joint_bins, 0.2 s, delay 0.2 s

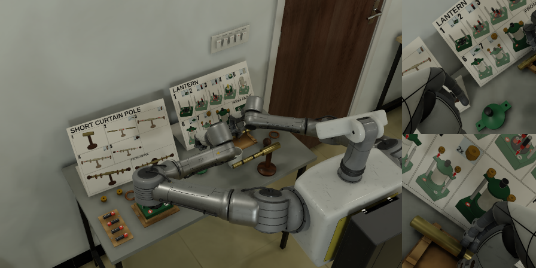R joints 56 24 -57 71 37 -68 50, 776 -88 27, -14 -1 -99, 99 10 -14, 15, tips 16 33 134, 26 65 136, 7 65 136, -11 43 71. L joints 64 58 -75 128 37 -82 93, 610 162 164, 0 -1 -100, -100 -8 0, 37, tips 13 -13 130, 16 -87 130, 7 -47 80, -11 -44 71. Torso joints 715. Base. Camera -489 763 1441, 65 -34 -68, -45 -89 1

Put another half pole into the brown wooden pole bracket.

130 130 130 133 130 123 128 0 128 128 128 128 128 128 128 128 128 128 128 126 120 135 123 110 123 153 118 95 128 128 128 128 128 128 128 128 128 128 128 128 128 128 128 128
